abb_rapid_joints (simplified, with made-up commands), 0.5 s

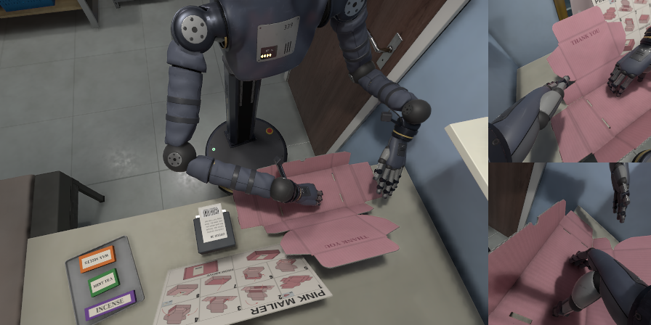R joints 46 28 -69 89 71 -53 -32, 488 -8 835, 1 2 -100, 18 98 2, 94, tips 15 -8 124, 21 100 125, 4 101 125, -12 101 122, -28 100 105. L joints 12 29 -1 111 53 -82 5, 497 228 938, -10 -32 -94, -95 30 0, 28, tips 55 -104 74, 26 -140 101, 4 -154 102, -17 -144 98, -39 -121 88. Torso joints 759. Base. Camera 634 -320 1739, -35 17 -92, 36 93 4
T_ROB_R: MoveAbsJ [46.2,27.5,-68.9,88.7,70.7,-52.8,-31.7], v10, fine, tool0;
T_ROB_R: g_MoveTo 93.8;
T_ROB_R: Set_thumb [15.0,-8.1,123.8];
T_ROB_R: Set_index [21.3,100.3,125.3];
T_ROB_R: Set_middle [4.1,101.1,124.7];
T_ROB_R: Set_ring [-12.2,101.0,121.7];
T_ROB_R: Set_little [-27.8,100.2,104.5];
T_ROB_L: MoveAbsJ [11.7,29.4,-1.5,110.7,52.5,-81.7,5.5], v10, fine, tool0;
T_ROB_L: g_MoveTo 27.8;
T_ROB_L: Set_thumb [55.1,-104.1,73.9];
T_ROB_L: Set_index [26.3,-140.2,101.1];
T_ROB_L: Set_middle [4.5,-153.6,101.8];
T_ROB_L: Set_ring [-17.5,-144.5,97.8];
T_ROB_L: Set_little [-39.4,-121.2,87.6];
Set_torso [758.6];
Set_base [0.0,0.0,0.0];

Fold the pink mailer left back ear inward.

T_ROB_R: MoveAbsJ [45.4,27.1,-69.5,86.6,71.4,-52.6,-33.6], v30, fine, tool0;
T_ROB_R: g_MoveTo 78.8;
T_ROB_R: Set_thumb [14.9,-2.0,124.6];
T_ROB_R: Set_index [21.3,100.5,125.2];
T_ROB_R: Set_middle [5.3,97.1,126.4];
T_ROB_R: Set_ring [-12.3,100.9,121.7];
T_ROB_R: Set_little [-27.8,100.2,104.9];
T_ROB_L: MoveAbsJ [12.1,29.3,-1.7,110.1,52.5,-81.6,5.4], v10, fine, tool0;
T_ROB_L: g_MoveTo 42.1;
T_ROB_L: Set_thumb [78.5,-72.0,94.0];
T_ROB_L: Set_index [24.3,-127.2,112.1];
T_ROB_L: Set_middle [4.5,-140.6,112.8];
T_ROB_L: Set_ring [-16.5,-139.5,103.8];
T_ROB_L: Set_little [-38.6,-122.0,86.7];
Set_torso [757.7];
